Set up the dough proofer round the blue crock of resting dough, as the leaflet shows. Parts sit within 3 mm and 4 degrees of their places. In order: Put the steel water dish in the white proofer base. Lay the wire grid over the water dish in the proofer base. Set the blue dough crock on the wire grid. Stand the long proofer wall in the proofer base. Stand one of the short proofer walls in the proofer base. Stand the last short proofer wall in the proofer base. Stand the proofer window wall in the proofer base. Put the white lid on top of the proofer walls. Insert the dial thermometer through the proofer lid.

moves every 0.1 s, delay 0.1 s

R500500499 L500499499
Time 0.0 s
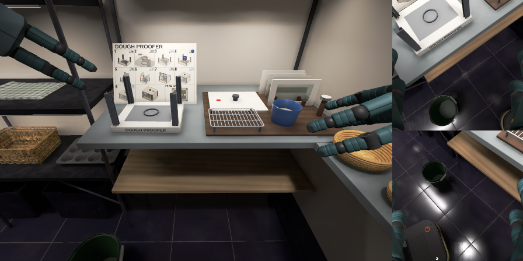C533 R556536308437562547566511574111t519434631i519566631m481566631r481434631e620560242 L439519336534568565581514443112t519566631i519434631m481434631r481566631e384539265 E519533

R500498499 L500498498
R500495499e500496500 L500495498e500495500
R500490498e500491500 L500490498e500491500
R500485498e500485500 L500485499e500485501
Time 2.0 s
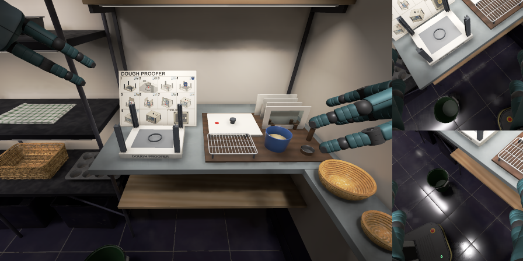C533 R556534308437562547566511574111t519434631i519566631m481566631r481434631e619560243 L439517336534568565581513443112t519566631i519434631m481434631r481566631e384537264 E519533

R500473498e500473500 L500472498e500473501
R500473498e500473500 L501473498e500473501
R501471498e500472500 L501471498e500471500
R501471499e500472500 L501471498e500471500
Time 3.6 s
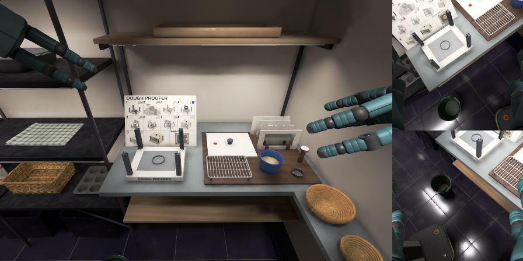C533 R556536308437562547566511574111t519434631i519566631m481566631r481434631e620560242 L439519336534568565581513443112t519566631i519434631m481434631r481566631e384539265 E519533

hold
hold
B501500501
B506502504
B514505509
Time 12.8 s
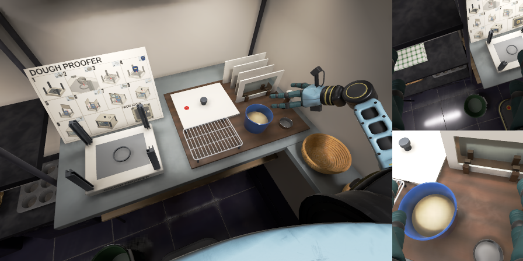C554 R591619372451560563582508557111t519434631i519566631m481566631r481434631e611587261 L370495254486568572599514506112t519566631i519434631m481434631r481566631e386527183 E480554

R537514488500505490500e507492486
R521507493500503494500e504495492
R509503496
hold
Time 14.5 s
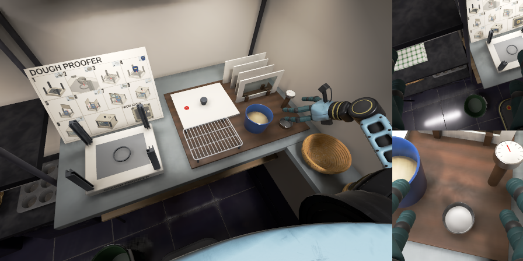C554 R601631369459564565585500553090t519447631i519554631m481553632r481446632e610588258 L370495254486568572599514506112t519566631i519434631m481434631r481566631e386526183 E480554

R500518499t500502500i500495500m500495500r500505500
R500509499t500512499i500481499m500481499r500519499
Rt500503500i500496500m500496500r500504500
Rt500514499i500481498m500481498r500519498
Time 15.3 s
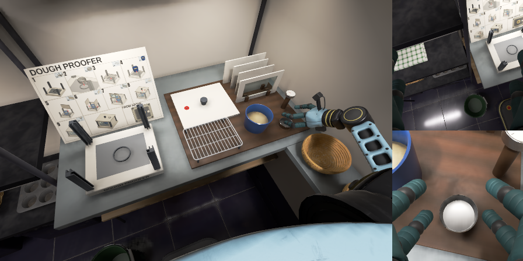C554 R601639369459564565585500553061t519460631i519538632m481538632r481462632e608591259 L370495254486568572599514506112t519566631i519434631m481434631r481566631e386526183 E480554

hold
hold
R500502500
R500508501
R499514502
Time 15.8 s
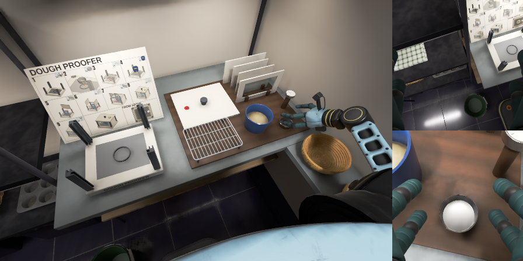C554 R601639369459564565585500553068t519458631i519542631m481542632r481458631e608591260 L370495254486568572599514506112t519566631i519434631m481434631r481566631e386526183 E480554

R498517503
R497517503
R497515503500500499500
R498513502
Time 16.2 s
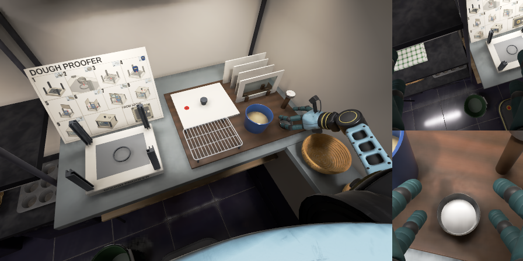C554 R600645370459564565585500553068t519458631i519542631m481542632r481458631e605593262 L370495254486568572599514506112t519566631i519434631m481434631r481566631e386526183 E480554

R498511502
R499508501
hold
hold
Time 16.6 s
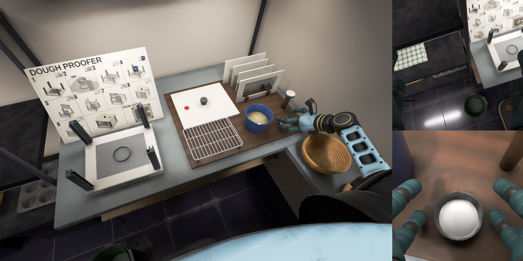C554 R599648371459564565585500553068t519458631i519542631m481542632r481458631e604594263 L370495254486568572599514506112t519566631i519434631m481434631r481566631e386526183 E480554

hold
hold
Rt500505500i500495500m500491500r500505500
hold
Rt500505500i500495500m500496500r500505500
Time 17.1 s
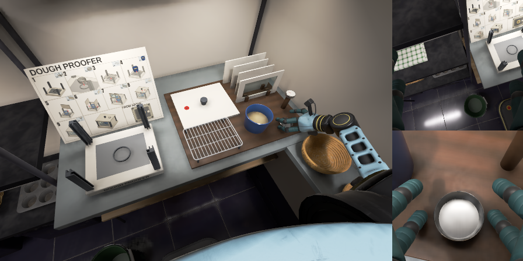C554 R599649371460564565585500553062t519461631i519539631m481537632r481461631e604594264 L370495254486568572599514506112t519566631i519434631m481434631r481566631e386526183 E480554

Rt500505500i500495500m500496500r500505500
Rt500505500i500495500r500505500
Rt500505499i500492499m500491498r500508499
Rt500501500i500498500m500499500r500502500
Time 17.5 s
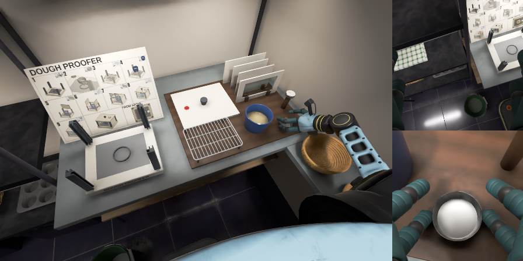C554 R599649371460564565585500553050t519467631i519533631m481533631r481465631e604594263 L370495254486568572599514506112t519566631i519434631m481434631r481566631e386526183 E480554

hold
R501497500r500502500
R500489500m500499500
R500480500
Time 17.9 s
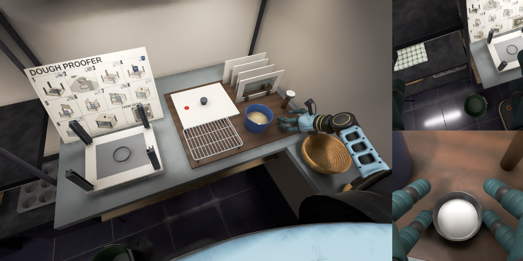C554 R599648371460564565585500553050t519467631i519533631m481534632r481466631e604594263 L370495254486568572599514506112t519566631i519434631m481434631r481566631e386526183 E480554

R500473499m500498499r500503500
R500467499e514487494
R499460498e515484493
R491455497500498500500e515483492
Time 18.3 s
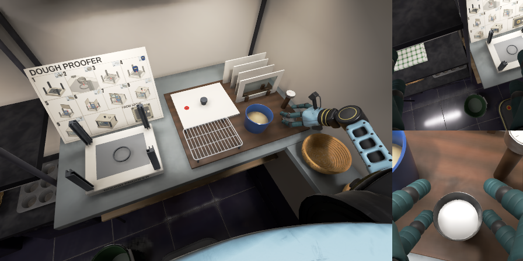C554 R599639371460564565585499553050t519466631i519533631m481534631r481466631e607591262 L370495254486568572599514506112t519566631i519434631m481434631r481566631e386526183 E480554

R476453494500495501500m500497500
R460458490500492501500
R446468486500489501500
R438479484500488500500r500503500
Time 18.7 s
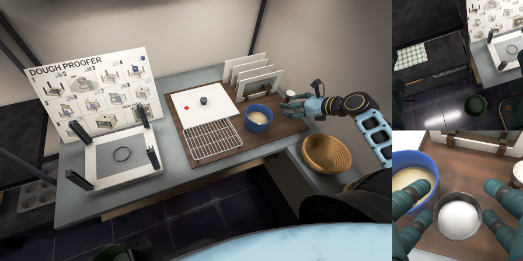C554 R588623369455565562581500559050t519466631i519533631m481534631r481466631e612586258 L370495254486568572599514506112t519566631i519434631m481434631r481566631e386526183 E480554

R434487484500487500500m500497499r500503499
R432491483500486500500m500496499r500504499e502497504
R432492483500486501500e501497508
R431493483500486501500m500496500e501497512
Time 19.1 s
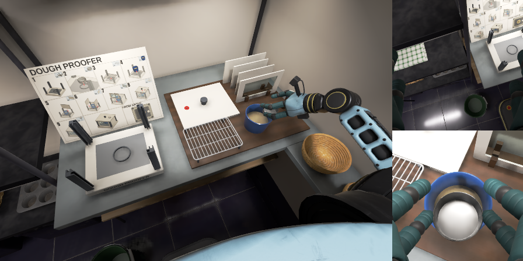C554 R565619363447565554571499570050t519466631i519533631m481534631r481466631e613585259 L370495254486568572599514506112t519566631i519434631m481434631r481566631e386526183 E480554

R431493483500486501500
R431493483500485501500
R431493482500485501500
R432492483500486501500
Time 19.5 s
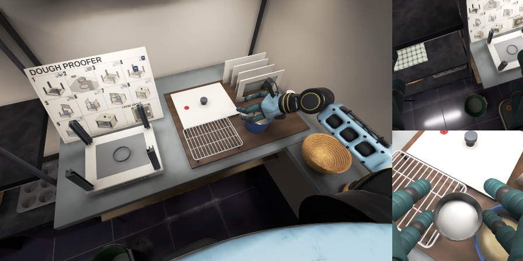C554 R542617358439565545559500581050t519466631i519533631m481534631r481467631e612584265 L370495254486568572599514506112t519566631i519434631m481434631r481566631e386526183 E480554

R432492483500486501500m500495500
R432492483500486501500
R432492483500486501500r500504500
R432492483500486500500
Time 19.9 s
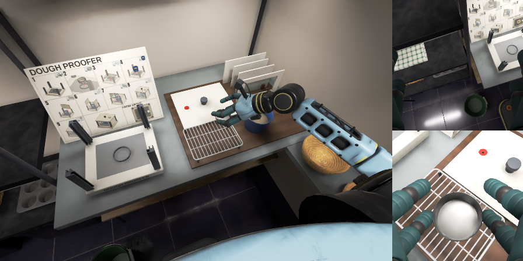C554 R519615352432565535546500589050t519466631i519533631m481533631r481466631e606587275 L370495254486568572599514506112t519566631i519434631m481434631r481566631e386526183 E480554

R431492483500486500500
R431492483500486500500
R430492483501486501500r500505499
R431492483501486501500
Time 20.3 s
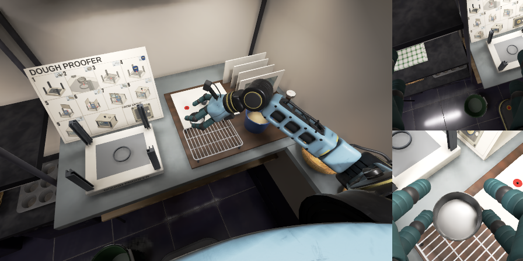C554 R499613347428565526534500594050t519466631i519533631m481533631r481466631e597592283 L370495254486568572599514506112t519566631i519434631m481434631r481566631e387526183 E480554

R430492482500486501500m500495499
R431492483500486500500r500505500
R431492483500486500500
R431494483501486501500
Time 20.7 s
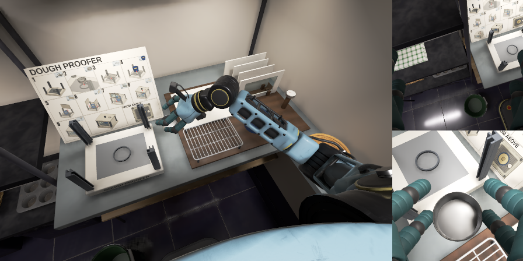C554 R473610341425565513517501599050t519466631i519533631m481533631r481466631e576598294 L370495254486568572599514506112t519566631i519434631m481434631r481566631e387526183 E480554

R431496482501486501500r500506499
R431501483501486501500
R432509483500486500500
R436520484500487500500
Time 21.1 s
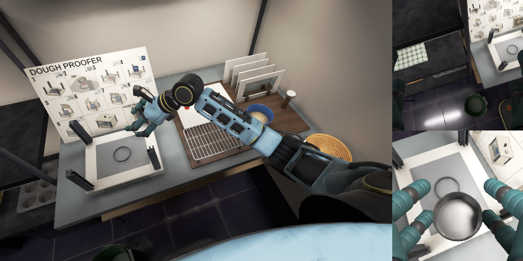C554 R453610336423564502503500600050t519466631i519533631m481533631r481467631e561597298 L370495254486568572599514506112t519566631i519434631m481434631r481566631e387526183 E480554

R442532485501488500500
R452542487501490501500
R467548490501493501500
R481549494
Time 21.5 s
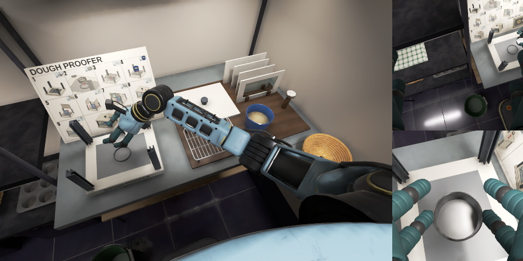C554 R434621331424564491490501599050t519466631i519533631m481534631r481467631e544595299 L370495254486568572599514506112t519566631i519434631m481434631r481566631e387526183 E480554

R492544496
R498534498
R500521499
Rr500506500
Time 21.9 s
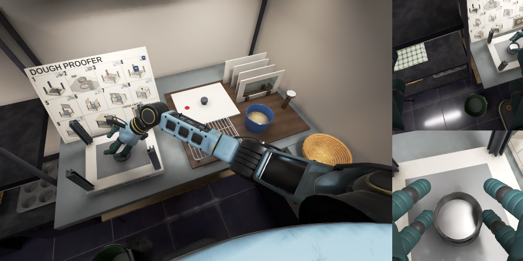C554 R430635330424564490488501599050t519466631i519533631m481534631r481467631e538596295 L370495254486568572599514506112t519566631i519434631m481434631r481566631e387526183 E480554

hold
Rm500494500
Rm500494499r500506499
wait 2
R502499499
R503499500
